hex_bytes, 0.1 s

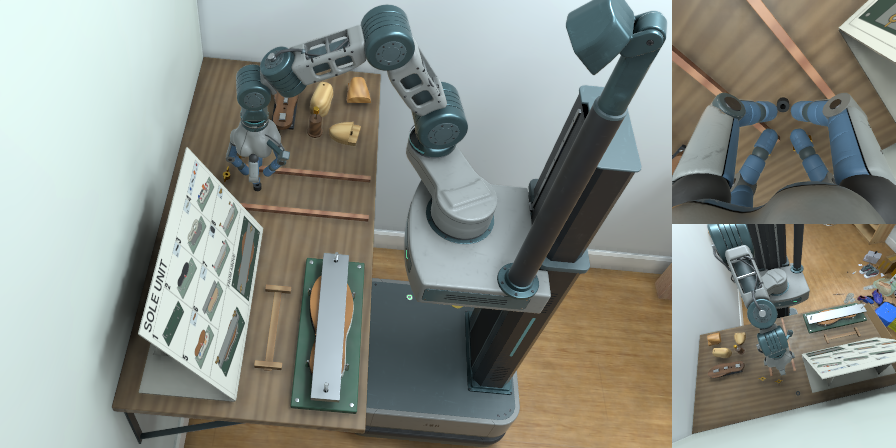R -99 1284 1070, 0 100 0, -100 0 3, 29, tips 0 -24 157, 24 0 157, 0 24 158, -24 0 157. Base. Camera 1357, 5 81 58, 100 -7 0

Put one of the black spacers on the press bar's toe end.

7F8804801800800800D14800800800800800800800800800800800800800800800
